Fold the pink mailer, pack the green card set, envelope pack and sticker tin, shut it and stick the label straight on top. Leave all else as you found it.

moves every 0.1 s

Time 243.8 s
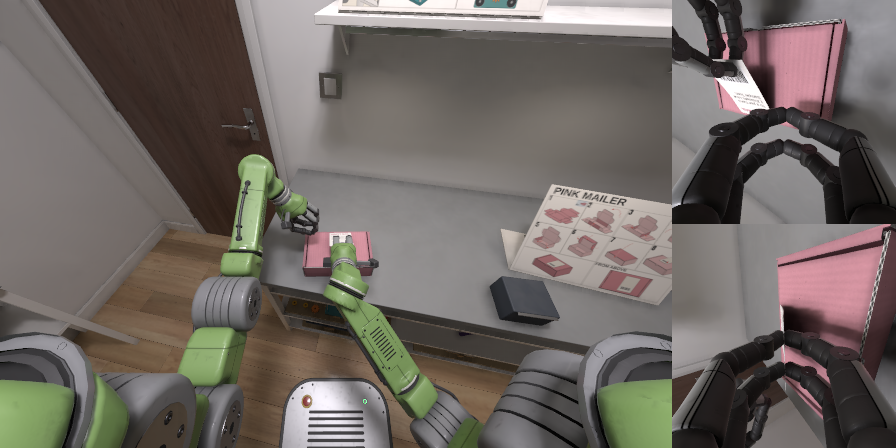C550 R508643349499557582501582443000t518495646i518506645m482506645r482495646e554637242 L486639365547589501411547499000t519507643i518497643m482495642r482505642e455601288 E500550

R500515490492500500500 L514502505498500499500t500484491i500524484m500524485r500476485
R500513492493500500500 Lt500491495i500515491m500515492r500485492
R500512493493500500500 Lt500498499i500506498m500506498r500495498
R500510495494500500500 Lt500504501i500496502m500496502r500504502
R500507497496500500500 Lt500504501r500504502
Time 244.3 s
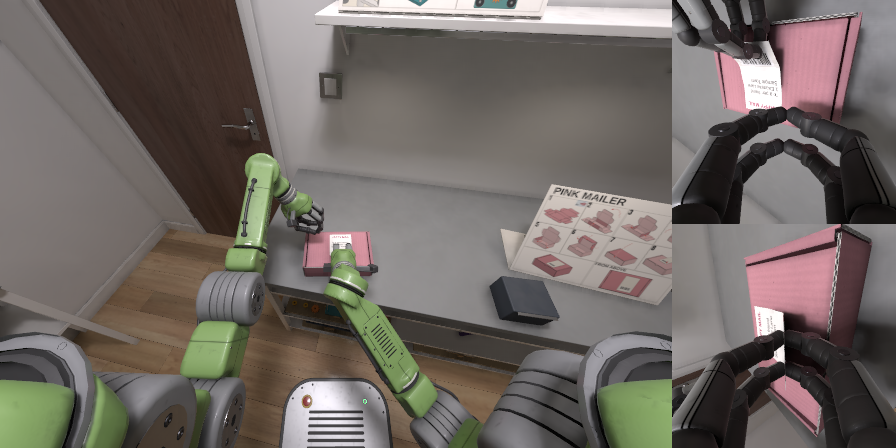C550 R508650346499566575501575434000t518495646i518506645m482506645r482495646e554636243 L488639366547588501412547499000t519510644i518495644m482493644r482508643e456600290 E500550

R500504499
Lt500490496i500513493m500514493r500486493
Lt500479489i500528481m500529482r500471482
Lt500476486i500532476m500532477r500468477
Lt500484491i500524485m500524485r500476485
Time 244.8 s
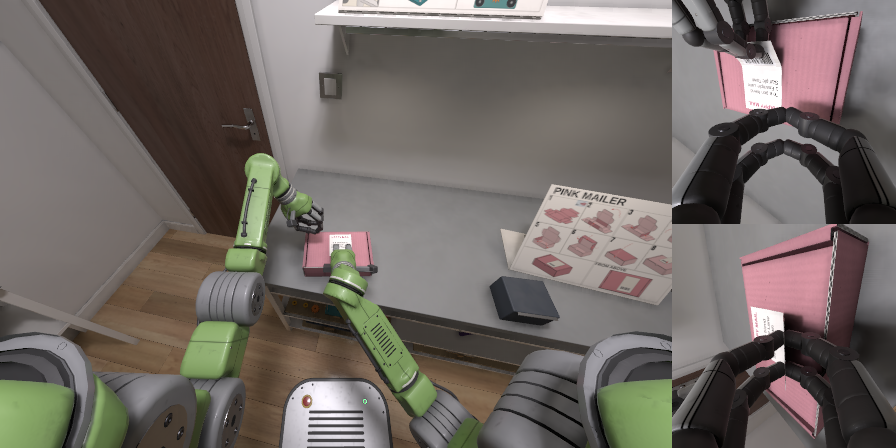C550 R508651346499567574500574433000t518495646i518506645m482506645r482495646e554636243 L488639366547588501412547499000t519506643i518497643m482495642r482505642e456600290 E500550

Rt500518489i500479489 Lt500491495i500515492m500515492r500485492
Lt500498499i500506498m500506498r500495498
Lt500505502i500496502m500496502r500504502
hold
hold
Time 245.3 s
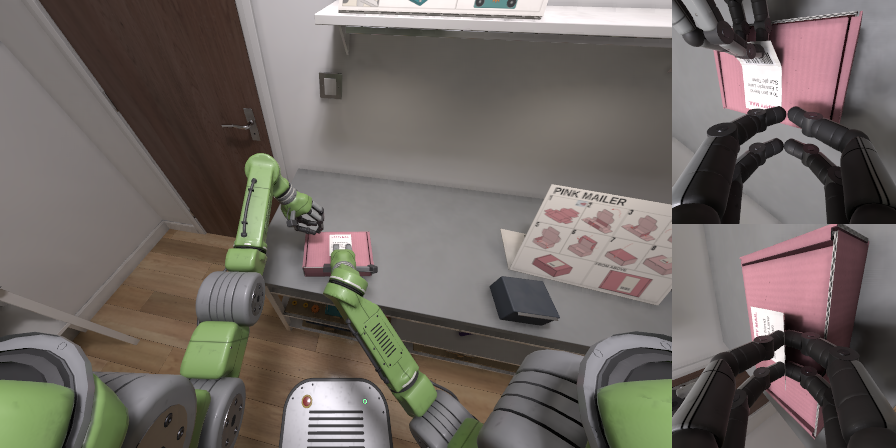C550 R508651346499567574501574433000t518496646i518506645m482506645r482495646e554636243 L488639366547588501412547499002t519511644i518494645m482492644r482509644e456600290 E500550

Lt500493497i500509496m500509496r500490496
Lt500481490i500525485m500525485r500475485
Lt500475485i500533475m500533475r500467476
Lt500481489i500526482m500527482r500473482
Lt500489494i500518490m500518490r500482490
Lt500496497i500508496m500509496r500492496
Lt500503501i500499501m500499501r500502501
Lt500504501i500496502m500496502r500504502
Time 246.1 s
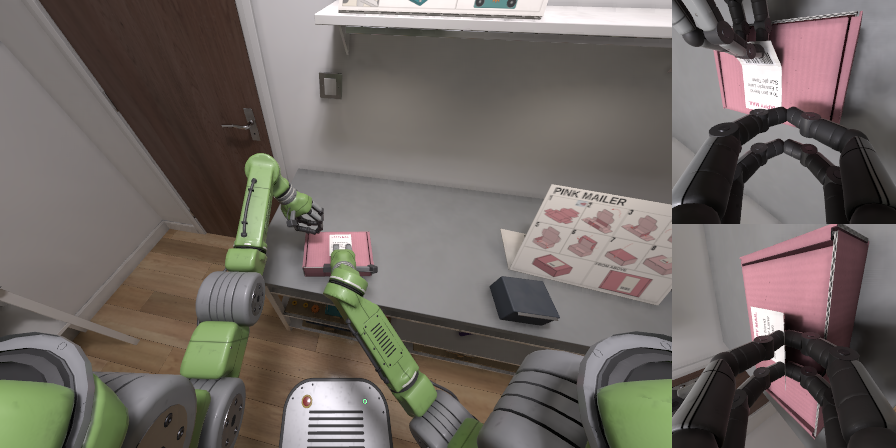C550 R508651346499567574501574433000t518496646i518506645m482506645r482495646e554636243 L488639366547588501412547499000t519509643i518496644m482494643r482507643e456600290 E500550

Lm500497501
Lt500494498i500508496m500507496r500492496
Lt500482491i500524485m500524485r500476485
Lt500475485i500533475m500532476r500468476
Lt500481489i500526482m500526483r500475483
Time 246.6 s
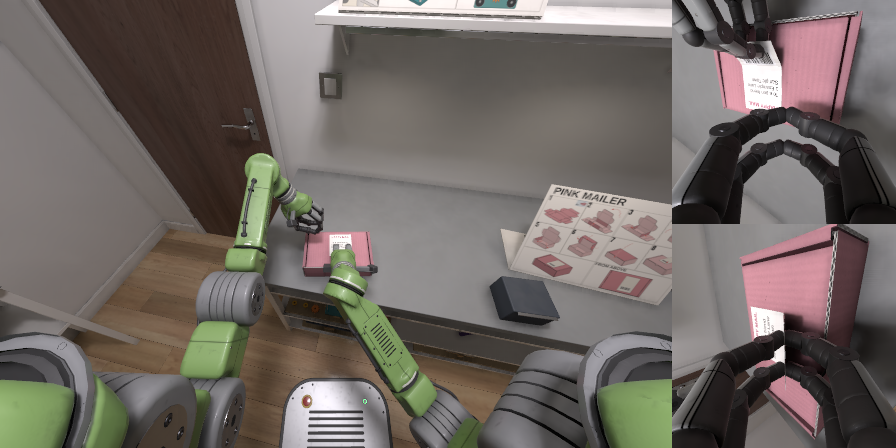C550 R508651346499567574501574433000t518496646i518506645m482506645r482495646e554636243 L488639366547588501412547499000t519507643i518497643m482495642r482505642e456600290 E500550

Lt499489494i500518490m500517491r500484491
Lt499496498i500508496m500507497r500493497
Lt500503501i500498501m500498502r500502502
Lt500504501i500496502m500496502r500504502
hold
Lt500494498i500508496m500509496r500491496
Lt500482491i500524485m500525486r500475486
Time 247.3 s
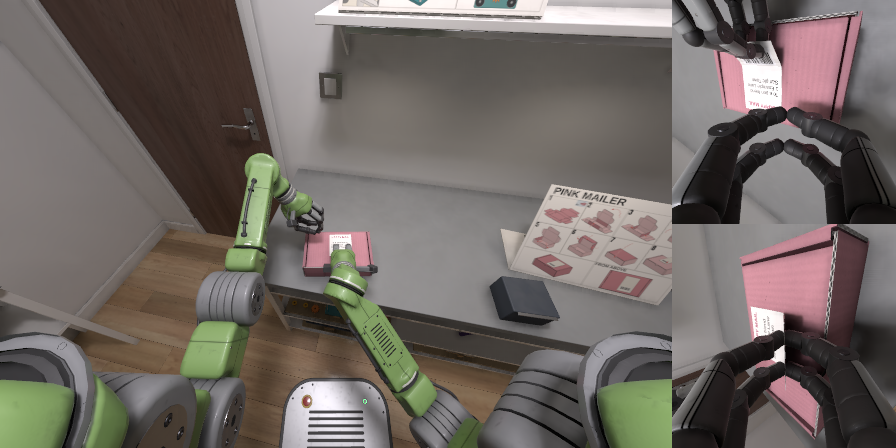C550 R508651346499567574501574433000t518496646i518506645m482506645r482495646e554636243 L488639366547588501412547499000t518508643i518496644m482494643r482506643e456600290 E500550

L505501498500500499500t500475485i500533475m500533476r500467476
L518505497500500496500t500481489i500526482m500527482r500473482
L532510495500500493500t500489494i500518490m500518490r500482490
L538512494500500492500t500496498i500509496m500509496r500492496
L536512494501500492500t500503501i500499501m500499501r500502501
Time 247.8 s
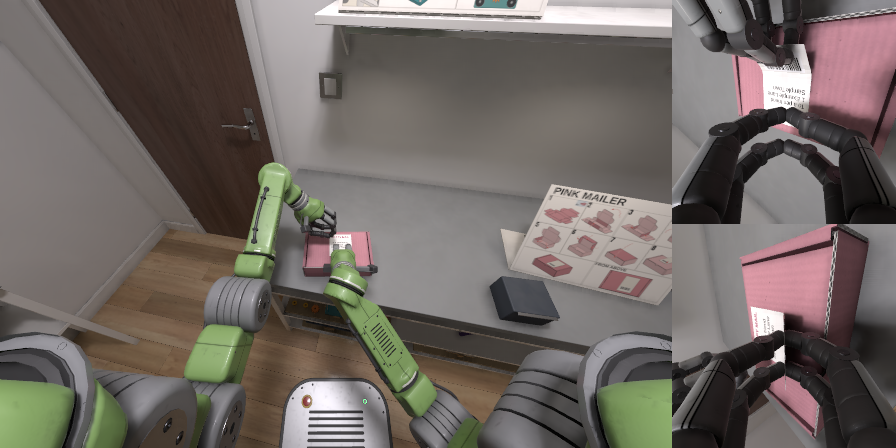C550 R508651346499567574501574433000t518496646i518506645m482506645r482495646e554636243 L501644365555584500416555499000t518508643i518496644m482495643r482506643e459603289 E500550

L529515495501500493500t500504501i500496502m500496501r500504502
L520518497500500494500t500503501
L512520498500500495500t500494498i500508496m500507496r500492496
L506518499t500482491i500524485m500523486r500476486
L502515499t500475485i500533475m500532476r500468476
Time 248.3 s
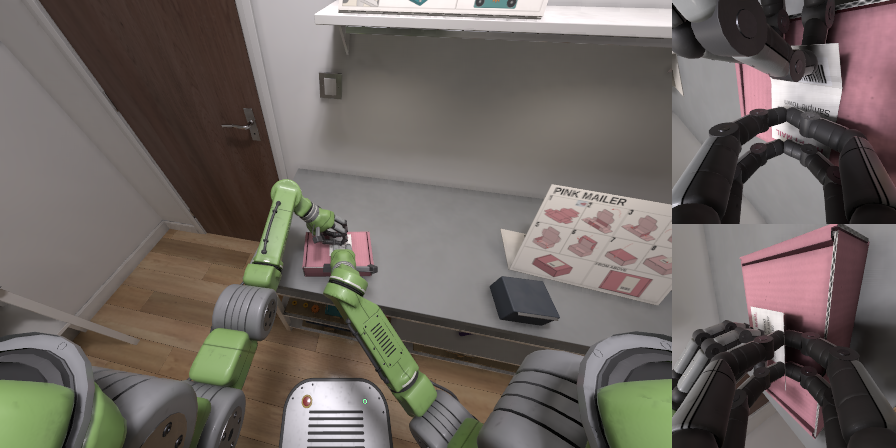C550 R508651346499567574501574433000t518496646i518506645m482506645r482495646e554636243 L509653364561579501421561499000t518507643i518497643m482495642r482505642e461609287 E500550

R500499499499500500500t500512494i500486493m500485493r500517491 L500511499t500481489i500526482m500526483r500474483
R500498500496500500500t500503499i500496499m500496499r500504499 L499511499t500489493i500518489m500517490r500484490
R500497502493500500500t500499500i500501500m500501500r500499500 L500514498t500496497i500509496m500508496r500494497
R500497503492500500500t500499500i500501500m500501500r500499500 Lt500491496i500515492m500516493r500489494
R500497504492500500500t500498499i500502499m500501499r500499499 Lt500482490i500529481m500531481r500477485
